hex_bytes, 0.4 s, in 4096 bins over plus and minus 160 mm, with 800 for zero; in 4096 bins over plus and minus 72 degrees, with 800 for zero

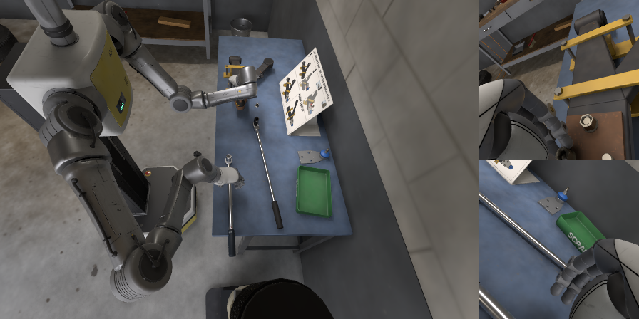R 11 880 388, 0 100 0, 97 0 25, 43, tips 14 21 134, 25 81 135, 7 80 136, -11 81 131. L 45 925 965, 1 100 -1, 55 -2 -84, 10, tips 16 -35 134, 25 -62 135, 7 -61 135, -11 -46 60. Base. Camera 1025, 6 87 50, 100 -7 0

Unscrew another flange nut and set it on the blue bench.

8078007FD8008008009548008008008008008008008008008008008007F080B8147FF7F97BDFFF7F68228188037FA805800800800800800800800800800
